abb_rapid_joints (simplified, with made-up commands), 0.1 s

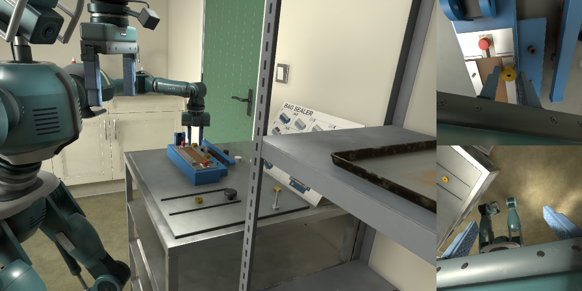R joints 152 35 -120 97 -42 97 -129, 379 -173 384, 0 0 -100, 0 -100 0, 110. L joints 70 86 -69 110 -91 91 133, 371 434 105, 0 0 -100, 95 32 0, 31. Torso joints 359. Base. Camera 681 -690 481, -18 93 -31, 98 20 5
T_ROB_R: MoveAbsJ [152.1,35.3,-120.1,96.9,-41.8,96.8,-129.1], v10, fine, tool0;
T_ROB_R: g_MoveTo 110.0;
T_ROB_L: MoveAbsJ [69.8,86.3,-69.1,110.2,-90.7,91.1,132.5], v10, fine, tool0;
T_ROB_L: g_MoveTo 31.1;
Set_torso [358.7];
Set_base [0.0,0.0,0.0];

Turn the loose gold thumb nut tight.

T_ROB_R: MoveAbsJ [152.0,35.4,-120.1,97.0,-41.8,96.7,-129.1], v10, fine, tool0;
T_ROB_L: MoveAbsJ [69.0,86.3,-68.3,110.1,-90.6,91.0,156.8], v40, fine, tool0;
Set_base [0.1,-0.2,0.0];
